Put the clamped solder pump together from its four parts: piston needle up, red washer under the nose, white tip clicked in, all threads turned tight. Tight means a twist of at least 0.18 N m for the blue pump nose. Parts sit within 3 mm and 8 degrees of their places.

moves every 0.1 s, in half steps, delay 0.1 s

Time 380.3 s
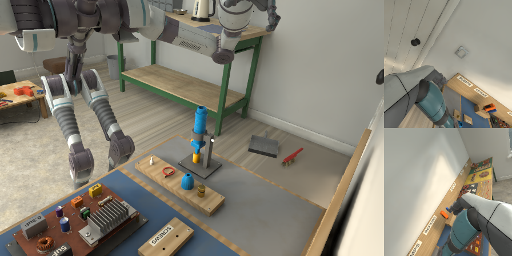C530 R445497386585547475465514407119t521486652i530630654m506630655e316519383 L545522467458540418409474533119t521514652i530370654m506370654e546582596

hold
Ri499500500m500498500
Ri497500500m500476498
Ri494500500m501446482
Ri493500499m502433454
Rm502450448
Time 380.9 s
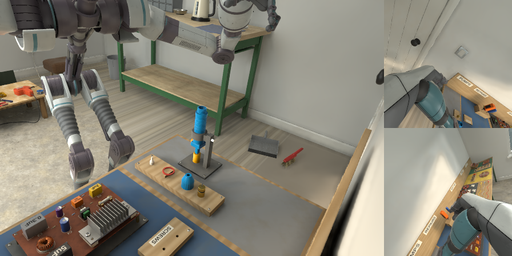C530 R445497386585547475465514407103t521486652i526629653m506590646e316519383 L545522467458540418409474533119t521514652i530370654m506370654e546582596

Rm502478462
Rm501494484
Rm501498492
Ri499499500m500499494
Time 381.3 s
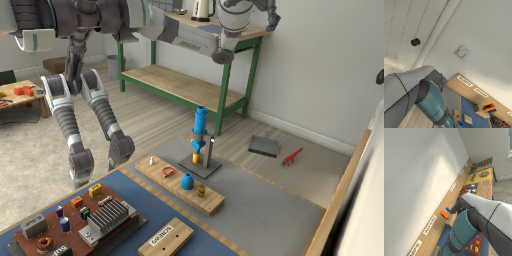C530 R445497386585547475465514407083t521486652i522625654m508555598e316519383 L545522467458540418409474533119t521514652i530370654m506370654e546582596

R508512500495498504500t500503501i499496500
R520532499483492507500t500507501i499493500
R534554495468486513500t500510501i500493499
R544570492458480520500t500511501i500493499
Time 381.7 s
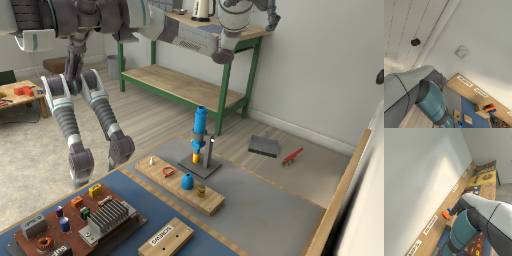C530 R448501386584548474468505405074t522491653i521618656m508554593e317520383 L545522467458540418409474533119t521514652i530370654m506370654e546582596

R550578495449476524500t499510500i500493499e496534495
R553584496445472525500t500511500i500492500e493538498
R553586496445470527500t500511500i500490500e491538498
R554588494445470527500t500511500i500495500e493540496
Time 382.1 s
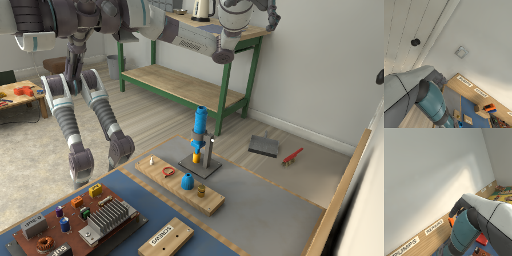C530 R458518384580553470488466407056t521505653i521608655m508554593e317527382 L545522467458540419409474533119t521514652i530370654m506370654e545582596

R554584494445470527500t500511500i500495500e493540498
R554590494448468529500t500503500i500495500e496538499
R554586494448468529500t500503500e498534499
R554586494448466531500t500503500i500495500m500500499e499532498
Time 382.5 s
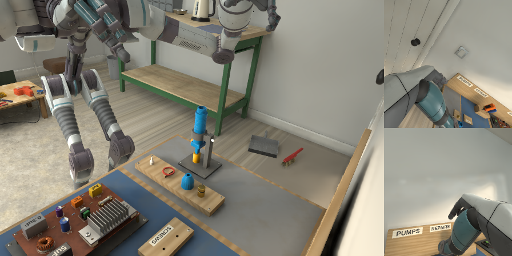C530 R470536383575557466517434427043t521514653i521601655m508554593e316535381 L545522467458540418409474533119t521514652i530370654m506370654e546582596

R554586494450466530500t501520498i502481498m500500497e503526497
R556586493451466532500t500501500i500501500m500501500e511518495
R556586493451464532500t500497500i500505500m500500501e519510495
R556588493453464533500e523504492
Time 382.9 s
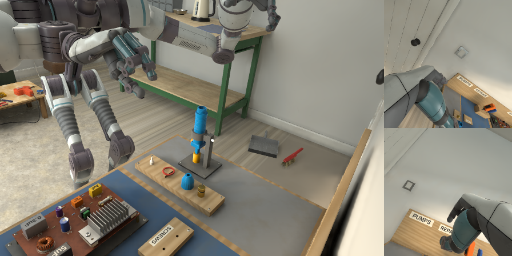C530 R481554382570560461548421462030t522523653i522592654m508554592e318540380 L545522467458540418409474533119t521514652i530370654m506370654e546582596

R554586494453464533500e533494491
R554586494454464535500t500499500e541488489
R556584493456462537500e551472488
R556584493456462537500e565460488
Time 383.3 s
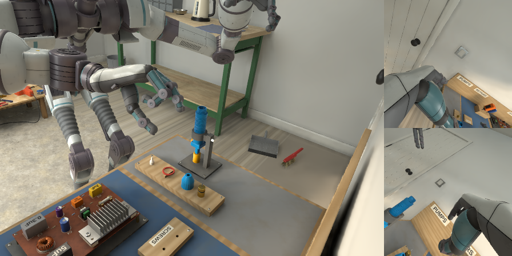C530 R492572381565563457571430504040t522517653i522599655m508554593e325539378 L545522467459540418409474533119t521514652i530370654m506370654e546582596

R556580491458464536500e576444490
R553580490460464536500e587432491
R551572488464466535500e593422500
R545562490467470532500e597424505
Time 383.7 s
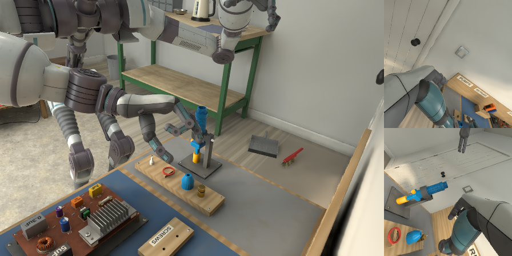C530 R503589379560565454579457542040t522517653i522599655m508554593e340530376 L545522467458540419409474533119t521514652i530370654m506370654e546582596

R537554490476478527500
R532540487481484520500
R524534487487488514500
R518524489494494510500
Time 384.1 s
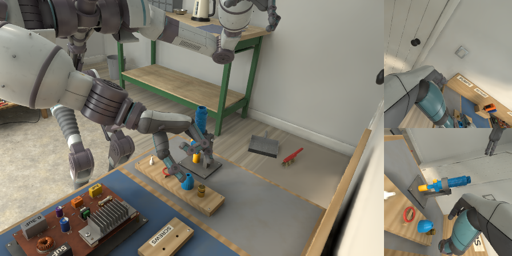C530 R511600376557566451577479561040t522517653i522599654m508554593e357518377 L545522467458540418409474533119t521514652i530370654m506370654e546582596

R511512493497498505500
hold
hold
hold
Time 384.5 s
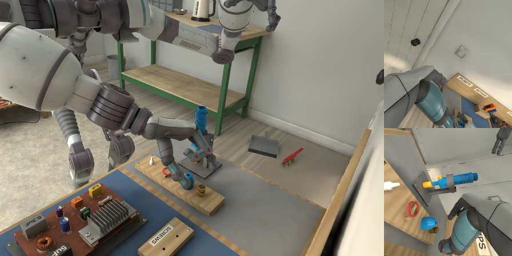C530 R512603375555567451576483562040t522517653i522599654m508554593e362516377 L545522467458540418409474533119t521514652i530370654m506370654e546582596

hold
R502504499t500501500
R503516497t500504500i500496500
R505530495t500508500i500493500
R506536492t500510500i500490500
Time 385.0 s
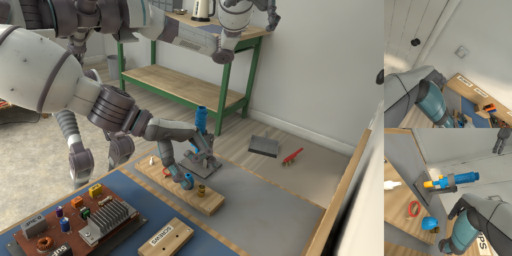C530 R513604375555567451576483562038t522518653i522599655m508554593e363517377 L545522467458540418409474533119t521514652i530370654m506370654e546582596

R507534494t500511500i501489500
R507524494t500509499i501490499m500500499
R503518497t500498500i499500500m500501500
Rt500499500i500500501
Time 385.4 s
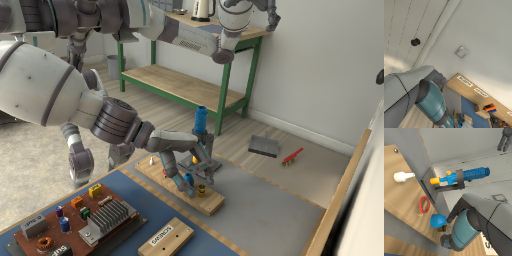C530 R514611373555567451576483562019t521530653i523585654m508554592e364524376 L545522467458540419409474533119t521514652i530370654m506370654e546582596

Ri500501500m500500501
Rt501519496i503481496m500500498
Rt500501500i500498500m500499500
Rt500501501i500500501m500500501
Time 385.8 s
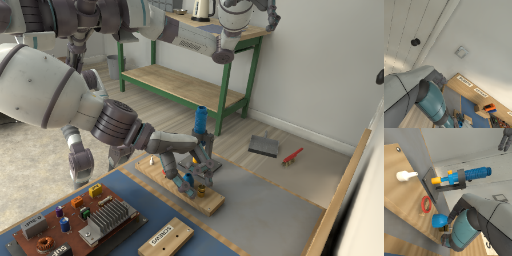C530 R514612373555567451576483562010t522536652i524578653m508554592e364525376 L545522467458540418409474533119t521514652i530370654m506370654e546582596

Rt499498502i499503502m500500501
Ri500497500
Rt500506500i500495500
Rt500506500i500495500
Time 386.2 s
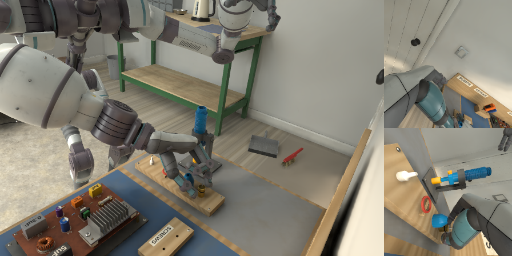C530 R514612373555567451576483562012t521535654i523580655m508554593e364525376 L545522467458540418409474533119t521514652i530370654m506370654e546582596

Rt500506500i500496500
Rt500505500i501495500
Rt500505500i501495500
Rt501505498i501495498m500500499
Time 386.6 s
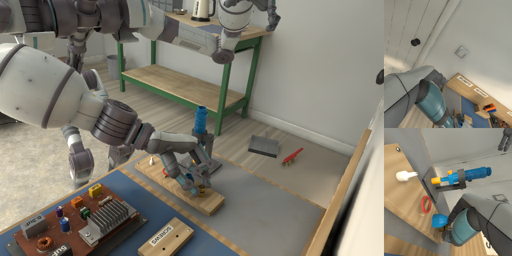C530 R514611373555567451576483562004t521540654i524576655m508554593e364525376 L545522467458540418409474533119t521514652i530370654m506370654e546582596

Rt501511496i501490496m500500496
Rt501515495i502485495
Rm500500496
R500498500i502486496m500500496
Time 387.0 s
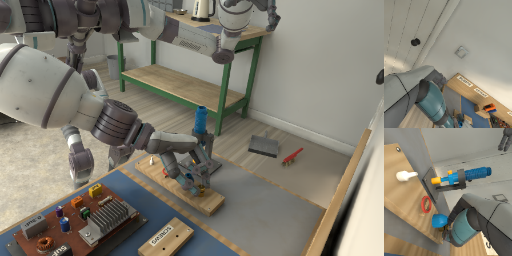C530 R514612373555567451576483562002t521541653i524574654m509554589e364525376 L545522467458540418409474533119t521514652i530370654m506370654e546582596

R501484502t502515495m500500496
R501466504m500500496
R501442510500496500500
R498424517m500500496
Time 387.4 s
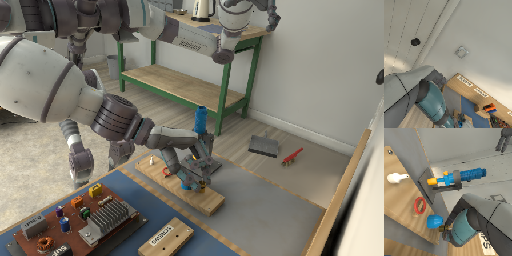C530 R514607374556567451576483563002t521541653i524574655m509555585e364522376 L545522467458540419409474533119t521514652i530370654m506370654e546582596

R496406524501494502500
R498396530501492502500m500500496
R497394536500492500500
R498398540502492499500m500501498
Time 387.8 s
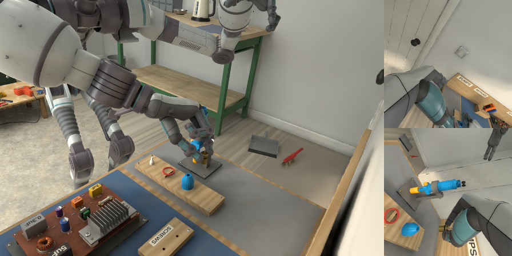C530 R514587379558567454573483566002t521541653i524574655m509555580e362506380 L545522467458540418409474533119t521514652i530370654m506370654e546582596

R497402549502492501500
R496408555501492502500
R496426569500492500500
R495448580500492500500
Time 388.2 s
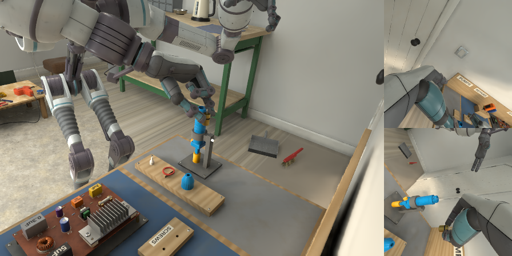C530 R513567390560567457569483570003t521541653i524574655m509556579e360489388 L545522467458540419409474533119t521514652i530370654m506370654e546582596

R495476580500492500500
R495494574500494500500
R495512559500494500500
R498520544
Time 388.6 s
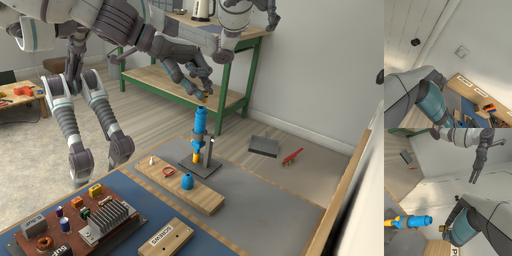C530 R512563404562567460566483573003t521541653i524574655m509556579e360481392 L545522467458540418409474533119t521514652i530370654m506370654e546582596

R499522525
R499518513500498500500
R499512504
hold
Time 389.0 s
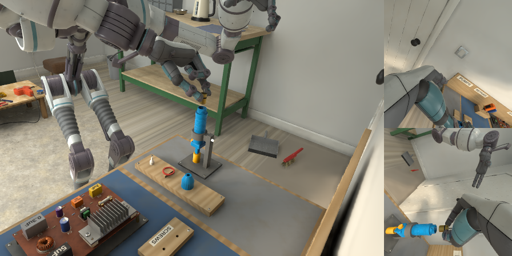C530 R512567411563567461564483575003t521541653i524574655m509556579e362482391 L545522467458540419409474533119t521514652i530370654m506370654e546582596

hold
hold
R501508498
R503514497502500499500
R503516497
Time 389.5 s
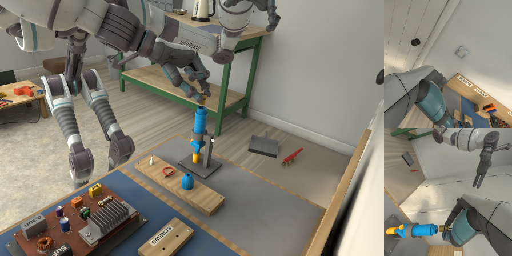C530 R512568411563567461564483575003t521541653i524574655m509556579e362484390 L545522467458540418409474533119t521514652i530370654m506370654e546582596

R501512498
R499510498
R498506501
R500504500
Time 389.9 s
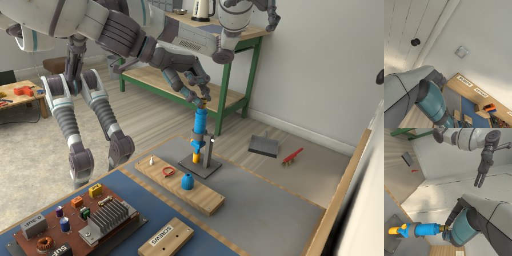C530 R512571411563567462564482575003t521541653i524574655m509556579e362487389 L545522467458540419409474533119t521514652i530370654m506370654e546582596

hold
hold
hold
R501504502500510500500t504521493i504481493e511484509
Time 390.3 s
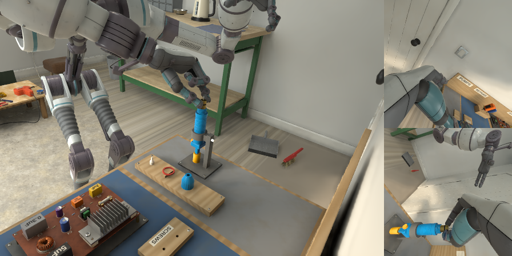C530 R512571411563567462564482575003t521541653i524574655m509556579e362487389 L545522467458540418409474533119t521514652i530370654m506370654e546582596

R503510503500520500500t504522492i504479492e523474517
R506512507500530500500t504523492i504478492e534470520
R506514507500536500500e540476518
R504512505498538501500e543486515
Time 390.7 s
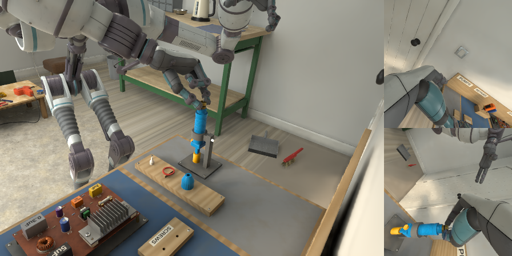C530 R512573411558568454573482566002t522542653i525574655m509556579e366483391 L545522467458540419409474533119t521514652i530370654m506370654e546582596

R503514503498538501500e544496511
R503512503500536500500e541504505
R502508501500530500500e535510501
R502506501501518502500t509522493e522510498
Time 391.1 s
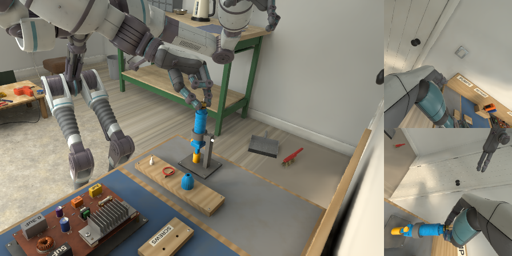C530 R512574411544567440588482545001t518543652i526573655m509556579e374481394 L545522468458540418409474533119t521514652i530370654m506370654e546582596

R500506500
hold
hold
Rt507517495i501484494
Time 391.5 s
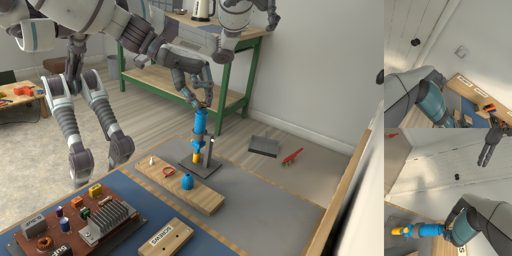C530 R512574411539567437591482538001t518543652i526573655m509556579e377482393 L545522467458540418409474533119t521514652i530370654m506370654e546582596

Rt503506499i500494499
Rt500499500i500501500
hold
Rt501499500
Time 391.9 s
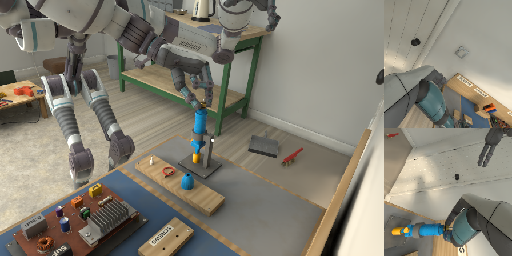C530 R512574411539567437591482538003t518542653i525575655m509556579e377482393 L545522467458540418409474533119t521514652i530370654m506370654e546582596

Ri500500499
Rt501497500i500502500
Rt501496500i500503500
Rt501496500i500503500
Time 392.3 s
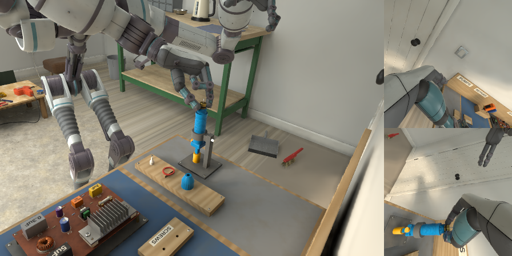C530 R512574411539567437591482538006t518539653i526577655m509556579e377482393 L545522467458540418409474533119t521514652i530370654m506370654e546582596

Ri500501500
R500498500m500499503
R500486500t502500500i499500500m500499507e493506496
R500474500i498501500m500498509e485512490
R499472498m500499509e483510490
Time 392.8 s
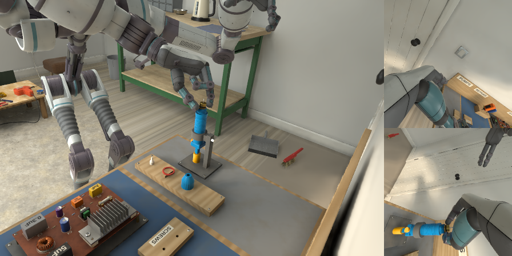C530 R512573411539567437591482538010t519537653i525579655m509555582e376483393 L545522467458540418409474533119t521514652i530370654m506370654e546582596

R499478498m500500507e488510493
R500488500t501500500m500500503
Rm500501502
hold
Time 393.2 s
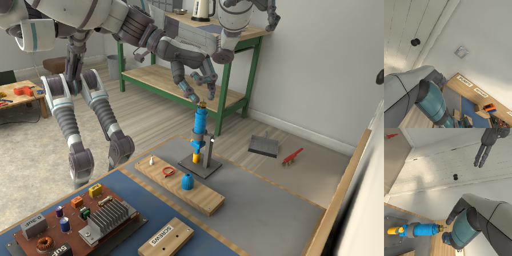C530 R512569411539568437591482538010t520537653i524580655m509554591e373484391 L545522467458540419409474533119t521514652i530370654m506370654e546582596

hold
R500502500i500499500m500500501e501510496
R500506500t500503500i500496500e499522488
R500510500e498528484
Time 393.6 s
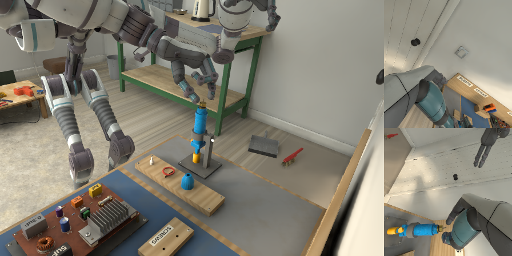C530 R512569411539567437591482538010t521537653i524579655m509554593e373485391 L545522467458540418409474533119t521514652i530370654m506370654e546582596

R502510499t500503500i500495500e498528484
R502510499t500503500i500495500e500530485
R499508498i500495500e496530485
R498510499500490500500t500503500e482542478
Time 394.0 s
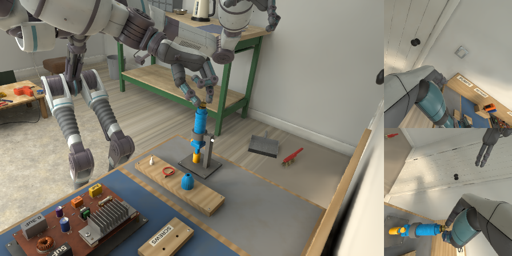C530 R513571411539567437591482538003t521540653i524573655m509554593e373491388 L545522467458540418409474533119t521514652i530370654m506370654e546582596

R498512499500480500500t500499500i500499499e467552472
R496514495500470500500t502516495i503482493m500500498e457554472
R496516493500464500500t505533487i507465484m500499496e455536481
R494516493500462500500t507544478i510454474e461512492
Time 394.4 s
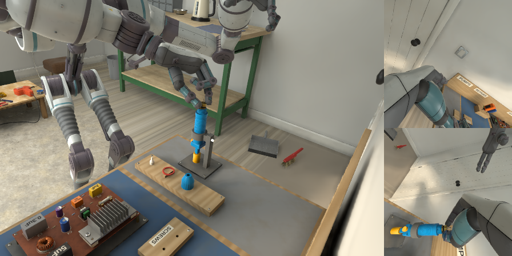C530 R513572411548567444584483551002t521542652i524573655m509554592e368500383 L545522467458540418409474533119t521514652i530370654m506370654e546582596

R495518495500460500500t507542479m500500496e471496500
R496522495502462501500m500500496
R498522494502466501500m500500496
R501516496501478502500m500500496
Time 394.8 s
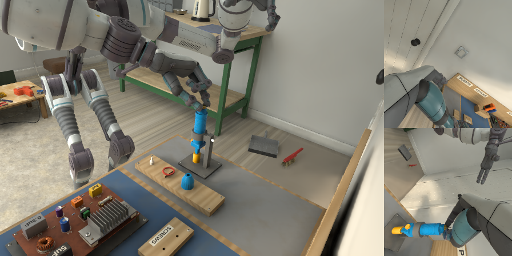C530 R512574411562567458568482571000t520543652i524573655m509554587e361500383 L545522467458540418409474533119t521514652i530370654m506370654e545582596

hold
Rm500500496
hold
R502512499t505532487i507463483
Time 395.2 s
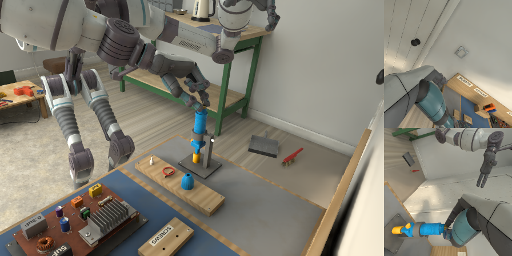C530 R512574411564566462563482576000t520544652i524573655m509554582e360498383 L545522468458540418409474533119t521514652i530370654m506370654e545582596

R502502499t501511497i502487496m500500501
R502488499t500499500i500501500m500500502
R502472499
R502458501
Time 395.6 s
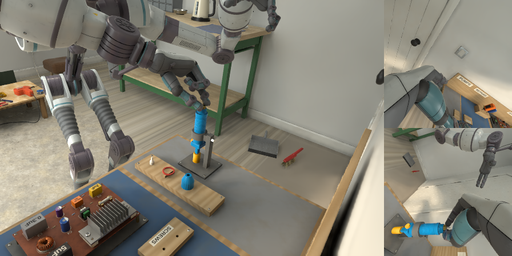C530 R512572411564567463563482576000t520543652i524573655m509554583e360495384 L545522467458540419409474533119t521514652i530370654m506370654e546582596

R501456502t500497500i499504500m500500503
R501460502t500495501i499504500m500499504
R500478500t501495501m500498505
Rt501497501m500499504
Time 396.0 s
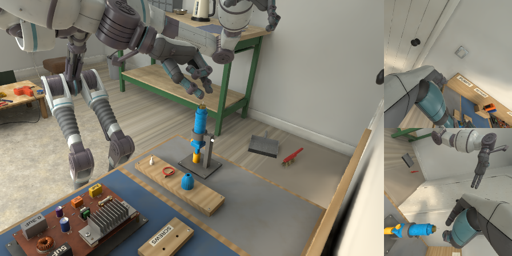C530 R512564411564567462563483576004t520540652i523577655m509553586e360486389 L545522468458540418409474533119t521514652i530370654m506370654e546582596

R499502498i500501500m500500503
Rm500501502
R500500500t500501500i500498500m500502504
R501504502t500505500i500495500
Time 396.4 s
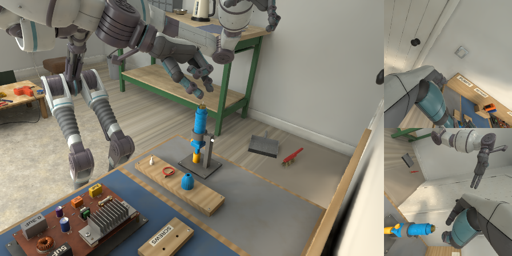C530 R512564411564567463563483576007t521538653i523578655m509553590e360485390 L545522467458540419409474533119t521514652i530370654m506370654e546582596

R500510500t500504500
R500518500t500504500i501494500
R499522498t500504500
R500524500
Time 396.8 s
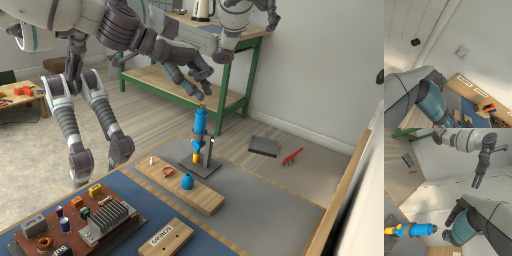C530 R512566411564567463563483576001t521542653i524572655m509554593e360487389 L545522467458540418409474533119t521514652i530370654m506370654e546582596

R500524500t500499500i500498499
R500522500t501507498i501491497m500500498
R499514498t500500501i499500500m499500500
R500510500500506500500t500503499i500497499
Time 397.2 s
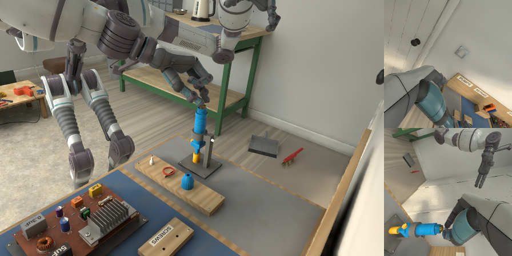C530 R512571411564567463563483576000t522546652i525568654m509554592e361492386 L545522467458540418409474533119t521514652i530370654m506370654e546582596

R500510500500514500500t501512496i502487495m500500498
R502510501500522500500t503519492i504480491m500499496
R503512503500528500500
R503514503500532500500t504517494i504481492m500500496
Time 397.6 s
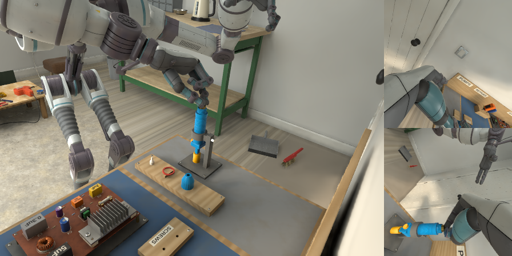C530 R512572411559567456571482568000t520550651i526566653m508554590e361497384 L545522467458540418409474533119t521514652i530370654m506370654e546582596

R503518503500534500500t504519492i503478490m501500496
R501520504500534500500t505522491i503475488m501500496
R501524504501530502500t505521491i501477489m500500496e539518498
R502524501501528502500t505519492i502478490m500500496e542506503
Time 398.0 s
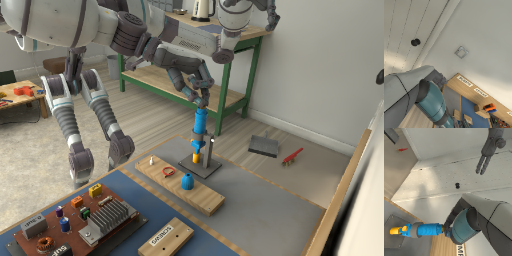C530 R512573411548567443585482550000t519551651i526566653m509554585e365504381 L545522468458540418409474533119t521514652i530370654m506370654e546582596

R502518501501524502500t506517494i504481492m500500496
R500518500501516502500t506515495i503483493m500500497
Rt505513495i500484493m500501497
R497526503t506507498i497487495
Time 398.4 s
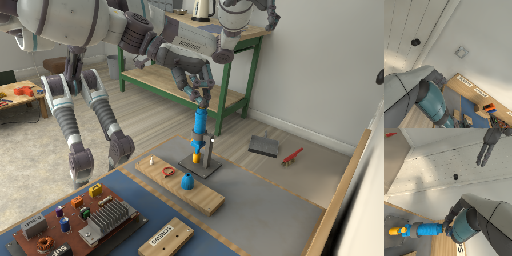C530 R513573411540567437591481537000t516555650i529565654m509554580e371504382 L545522468458540418409474533119t521514652i530370654m506370654e546582596

Rt508503499i499491496m500502499
R498518501t508503500i500492497
R500506500t508499500i500497498m500500503
R500492500t507492502i499506500m500499509
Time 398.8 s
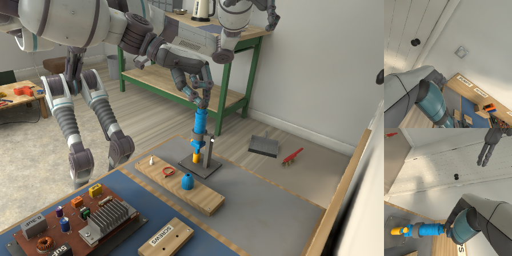C530 R512573411540567437591481537000t515551651i525566653m509556579e371504382 L545522468458540418409474533119t521514652i530370654m506370654e546582596

R502476499t505488502i498512501m500500508
R500460500t503488502i498512502m500499508e491486505
R499456502t501492501m500500503e490496501
R498462501t500497501m500500503e489500499
